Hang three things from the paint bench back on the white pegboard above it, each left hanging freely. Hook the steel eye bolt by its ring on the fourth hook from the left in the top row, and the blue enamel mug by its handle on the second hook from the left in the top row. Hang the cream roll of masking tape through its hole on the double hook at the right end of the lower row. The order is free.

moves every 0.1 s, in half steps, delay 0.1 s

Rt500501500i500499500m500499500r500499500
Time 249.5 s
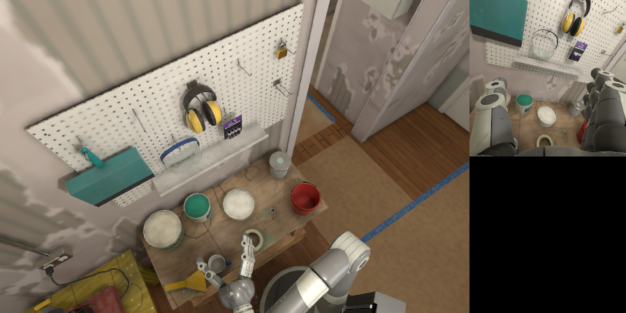C561 R472750301466507594590474534152t500408676i530590678m500590678r470590678e572740298

R500504500498498500500t500509500i500491500m500491500r500491500
R500510502498494498500t500512500i500488500m500488500r500488500
R498522506497488494500t500511499i500489499m500489499r500489499e514514527
R497536510493482491500t500508499i500490499m500490499r500490499e518524548
R497550512489472487500t500507500i500489500m500489500r500489500e515544580
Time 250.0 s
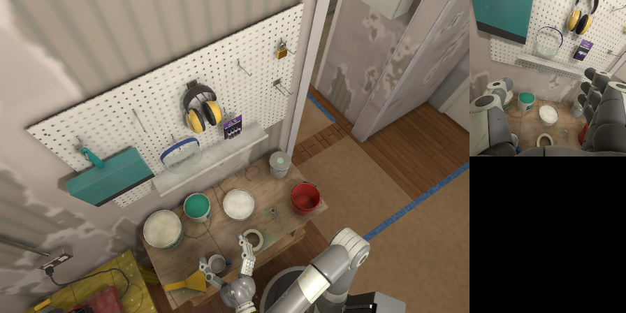C561 R471754301460510591587472541133t500420676i530576678m500576678r470576678e573741301

R495566516485464483500t500506500i500488500m500488500r500488500e522562600
R492578519484460481500t500507500i500495500m500495500r500495500e534574599
R490586519484458481500t500507499i500495500m500495500r500495500e544584592
R488588519482456478500t500508499i500497500m500497500r500497500e553590583
R488590521482456478500t500499500e560594573
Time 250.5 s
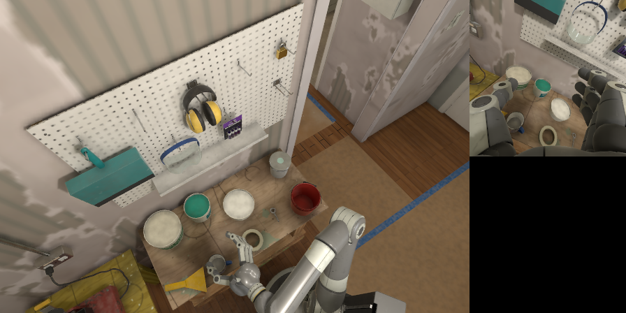C561 R468777306433533566558467575109t500431676i530564678m500564678r470564678e584763329

R490590519482456478500t500510501i500491500m500491500r500491500e565596560
R491588517482454478500t500504500i500499500m500499500r500499500e557608559
R491584517482454480500t500510500i500496500m500496500r500496500e537624565
R490586519482454480500t500500499i500503500m500503500r500503500
R490590519484454481500
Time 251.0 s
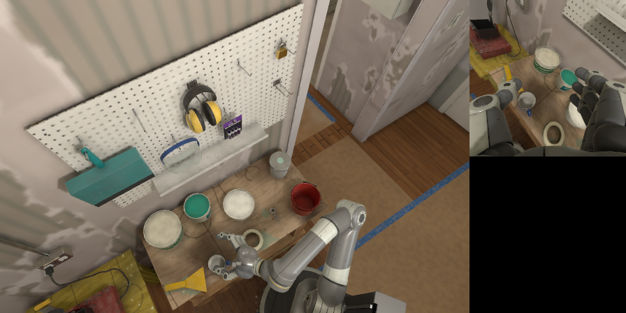C561 R465802309421555528515474595097t500438676i530559678m500559678r470559678e595793346

R493592515484454481500
R493592515483456483500
R493590515483456483500e494604520
R495588514484456481500e485586515
R493586511486458481500e479568512
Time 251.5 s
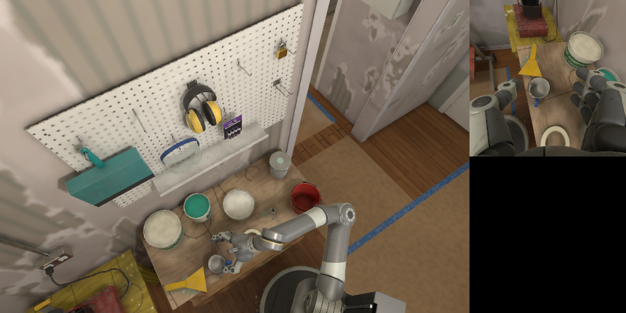C561 R463827313429569485470490595102t500436676i530561678m500561678r470561678e595823353

R491580507489466485500
R490574503493476489500
R490556499497486494500
R492534497498494496500
R496516498
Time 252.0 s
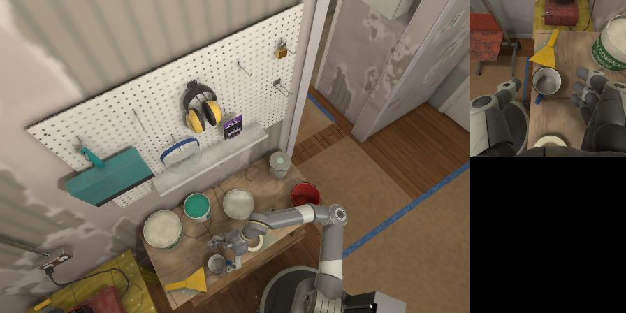C561 R460845313441573466450500587102t500436676i530561678m500561678r470561678e591833354

hold
R500500500
hold
hold
R498508500
R496518498e500516500
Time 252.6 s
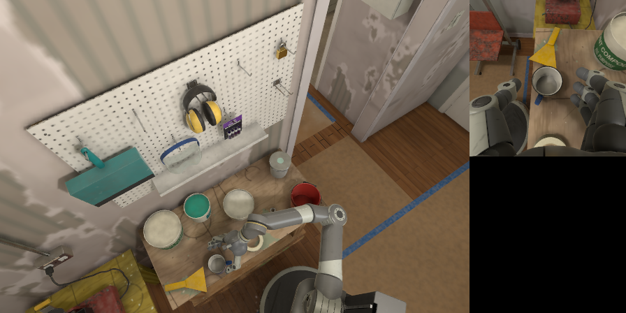C561 R460845313441573466450500587102t500436676i530561678m500561678r470561678e590833354

R490532495e496528502
R487544493
R485548493
R487546491
R489542491
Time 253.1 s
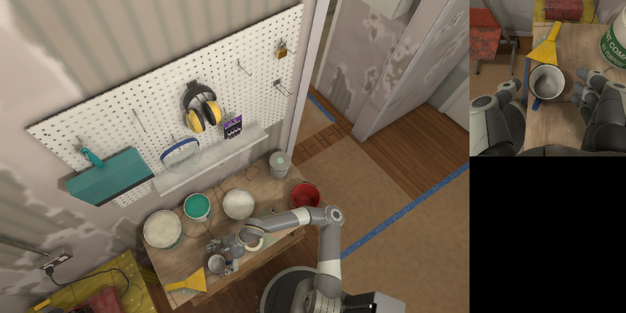C561 R457857311441573466450500587102t500436676i530561678m500561678r470561678e589839354

R489536493
R490532495
R492528495e496522498
R494522496
R494518498
